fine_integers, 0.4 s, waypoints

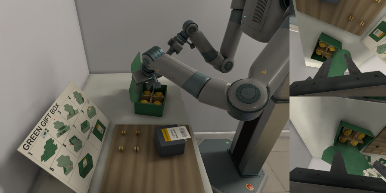R 536 -129 225, 61 1 -79, 2 100 3, 0. L 642 114 202, 18 -51 -84, 89 45 -8, 54. Base. Camera 634 897 689, 0 -83 -56, -100 1 -1
53555,-12926,22544,384,24876,280,0,64183,11446,20229,13690,22821,-5000,5440,0,0,0

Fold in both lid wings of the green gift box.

59267,-6954,30361,-1630,22938,-547,0,69875,14012,22368,18904,17860,-7161,4840,-3,-4,2
